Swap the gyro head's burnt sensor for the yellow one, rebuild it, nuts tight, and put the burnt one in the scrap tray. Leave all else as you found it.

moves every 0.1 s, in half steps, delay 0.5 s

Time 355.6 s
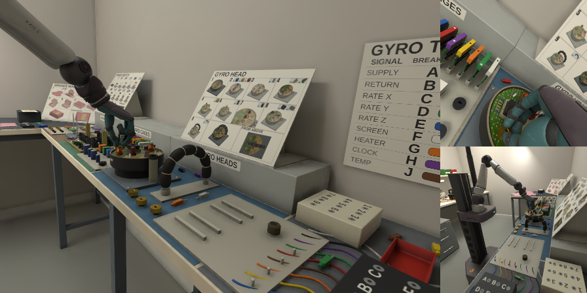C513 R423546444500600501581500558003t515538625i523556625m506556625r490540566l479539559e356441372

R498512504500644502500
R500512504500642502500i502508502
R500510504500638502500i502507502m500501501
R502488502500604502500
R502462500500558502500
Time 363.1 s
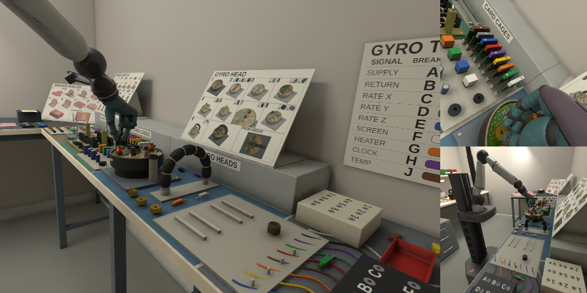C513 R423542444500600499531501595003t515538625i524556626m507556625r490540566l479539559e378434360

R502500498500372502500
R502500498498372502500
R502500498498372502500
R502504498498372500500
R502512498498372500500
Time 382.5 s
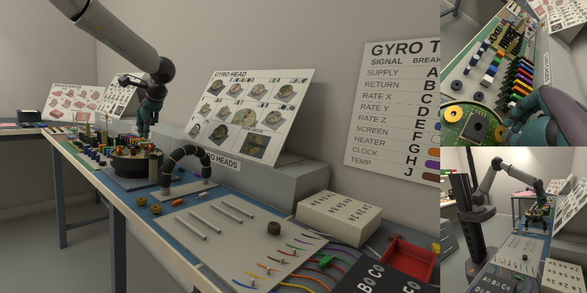C513 R439541459501600500436501577004t515537625i524556625m506556625r490541566l479539560e404450380

R500526496498482502500
R502514494500566500500e495456472
R502510494500616500500e484414444
R504510494500634500500e468404437
R504510494500638500500i500503501e456404435
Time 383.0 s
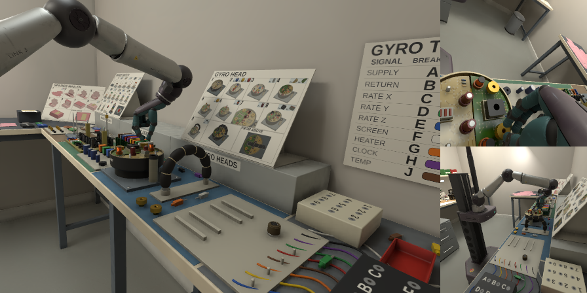C513 R439544459500600501401500486004t515537625i524556625m506556625r490541566l479539560e416471395

R502508494500638500500i500504502e440410438
R502508494500638500500t501500500m500501501e428418444
R502510494500638500500i501505502
R500510494500640500500i501506502
R500510494500634500500i501507502m500502501
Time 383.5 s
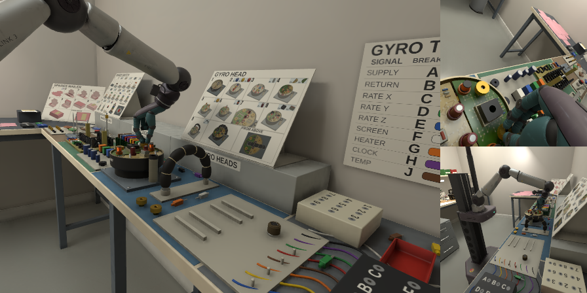C513 R439546459500600500407500538002t515537625i523554624m506556625r490541566l479539560e415464391

R500510494498624500500i501508502
R500512494498612500500i502509502e387494521
R498512494498604500500i502509502e367516546
R498514496498600500500m501502502e346542569
R498514496498596500500t499500500i502509503e330574583
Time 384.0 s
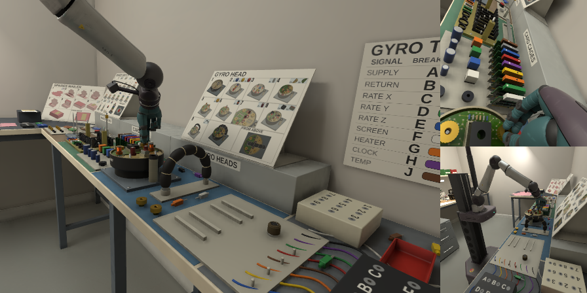C513 R439546458500600500485500599002t515537625i523553625m506555625r490541566l479539560e399447379

R498514496498602500500i502509503e317616597
R498512498498608500500i502510503m500503502e323656601
R496512500498618500500
R496510500498628500500i502511503m500504502
R496510502498634500500
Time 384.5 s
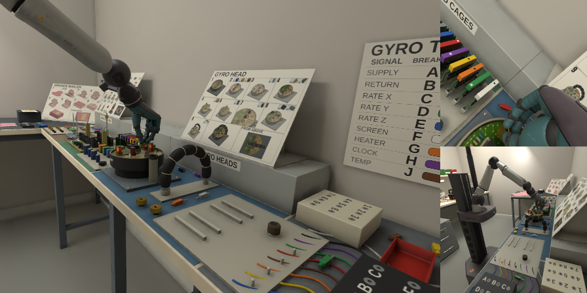C513 R439546458499600500561500579002t516537625i523554624m506556624r490541566l479539560e374445382

R498512502498638500500i502511503m500503502
R500500500498618498500m500502502e552598563
R502476500498576500500
R502460498i502507502m500501501
R502462498i499495499m500499500
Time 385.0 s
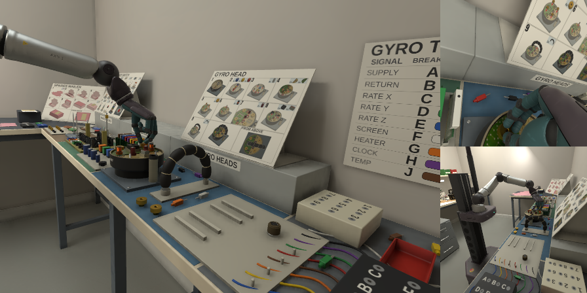C513 R438546458499600501600501507004t515537625i523556625m506557625r490541566l479539560e341475402

R500478496i498492498m500498499
Ri498492498m500498499
Rm500498499
Rm500499499
R500500496500480500500
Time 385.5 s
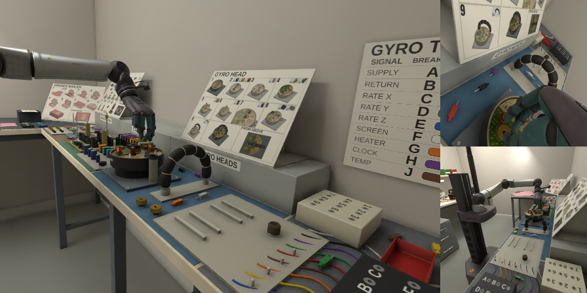C513 R438542459500600500584500446010t515537625i526565628m506559627r490541566l479539560e346493413

R498506494500436500500e453468469
R498506492500396500500
R498504492502372500500
R500502492502368498500e504360420
R502502494502370498500e561338412
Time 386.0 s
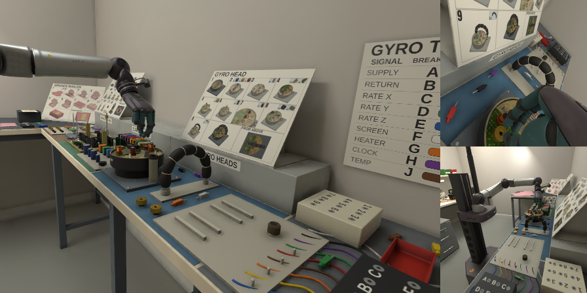C513 R438540459500600500584500446004t515537625i523556625m506556625r490541566l479539560e347491413

R502502494502376498500
R504498496502384498500
R502494496504392498500
R500490498504396498500e666418415
R500490498504396500500e648454436
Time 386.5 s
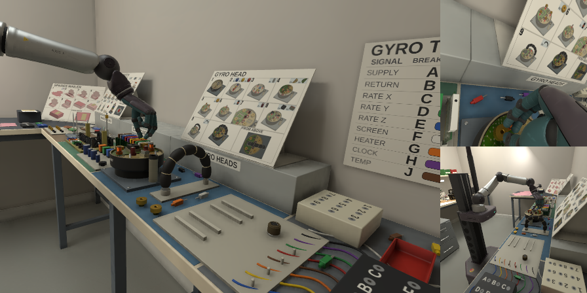C513 R438542458498600499597502523004t515537625i523556625m506556625r490541566l479539560e341474402

R502490500504394500500e627482460
R504492502504384500500e616506487
R504492502504374502500e608526509
R504494502504366502500e605546529
R504496500504364504500
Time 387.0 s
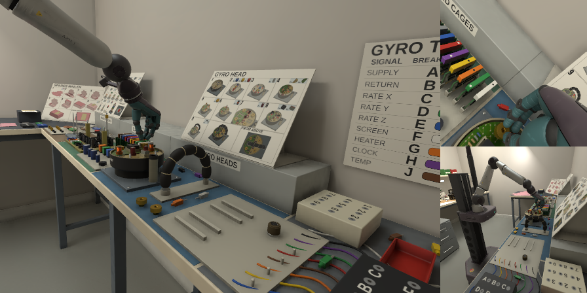C513 R439543457499600498548502588004t515537625i523556625m506556625r490541566l479539560e371445382

R504498498502364502500
R504500498500364502500e582586562
R502504498500364502500
R502510498498364502500
R502522498498364502500
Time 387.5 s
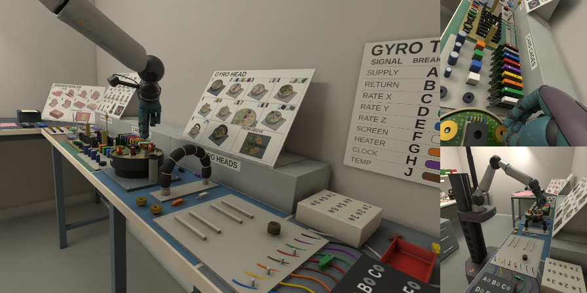C513 R439542458501600499460501592004t515537625i523556625m506556625r490541566l479539560e396446379

R500530498498374502500e520618575
R500528498498446502500
R500520496498534502500
R502510494500602500500
R502510494500630500500e476406439
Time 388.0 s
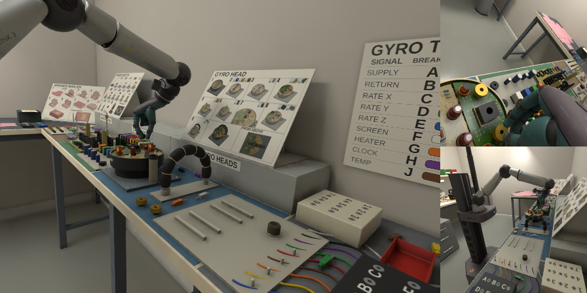C513 R439543459501600501401501514004t515537625i523556625m506556625r490541566l479539560e412464392

R504510494500636500500i501503501e458404437
R502510494500638500500e442408442
R502510494500638500500i501504502m500501501e432416444
R502510492500638500500t501500500i501505502e422424448
R500510492498638500500i501506502e413436457
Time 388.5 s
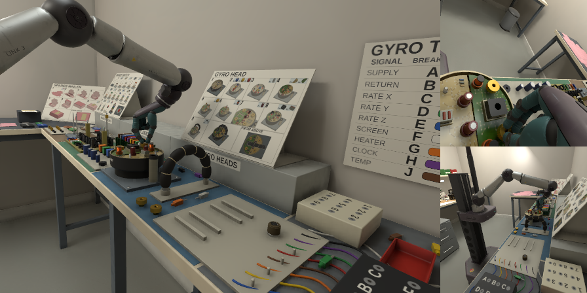C513 R439546459500600500401500511003t515537625i523554625m506556625r490541566l479539560e415471396

R500510492498638500500t501500499i501507502m500502501e405450467
R498510492500630500500i501508502e401466483
R498512492500618500500e394486505
R496514494498610500500i502508502e377508534
R496514496498604502500t500500501m500501502e354538560
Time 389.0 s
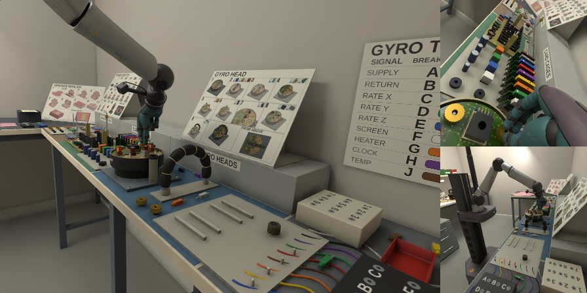C513 R439546459500600500457500590002t515537625i523553624m506555625r490541566l479539560e402451383

R496516496498600500500i502508503e330572579
R496514496498602500500e317614593
R496514496498606500500e321652597
R496514498498612500500i502509503
R496514500496622500500
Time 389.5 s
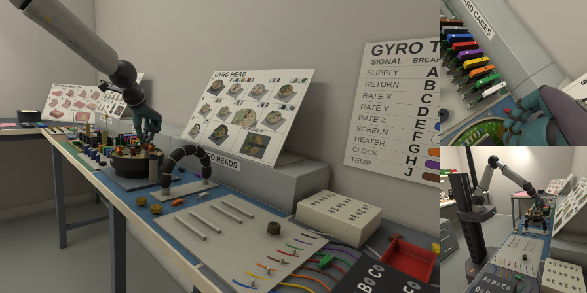C513 R439546458500600500545500589003t515537624i523555624m506557625r490541566l479539560e380444380

R496512502496630500500i502510503
R496514502496636500500i502510502
R498508502498628500500i502510502e550612567
R500484500498590500500m501501501
R502462500
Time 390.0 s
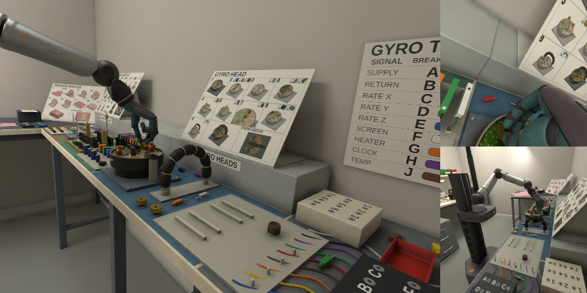C513 R439546458500600501595500531003t515537625i523555625m506556625r490541566l479539560e345467398

R502460498i501502501
Ri499494499m500499499
Ri498492498
Rm499499499
hold
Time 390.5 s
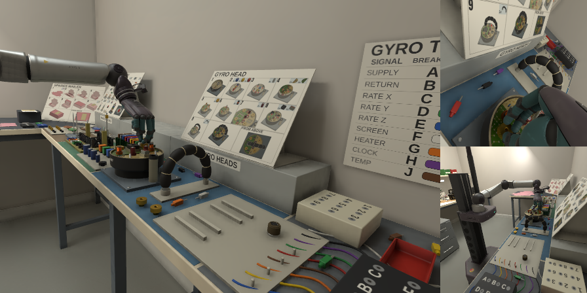C513 R438545459500600500586500449008t515537625i525563627m507558627r490541566l479539560e344495413

R500500496502490500500
R500502494502452500500
R500506494502408500500e443444454
R500504492502378500500
R500502492500368498500
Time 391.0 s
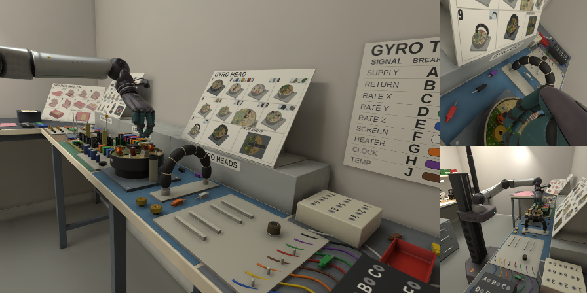C513 R438541459500600500584500446004t515537625i524557626m506557626r490541566l479539560e347493413

R502500492502370498500
R502502494502376498500e593330411
R502500494502384498500
R502498496502390498500
R502494498504392498500e673402411
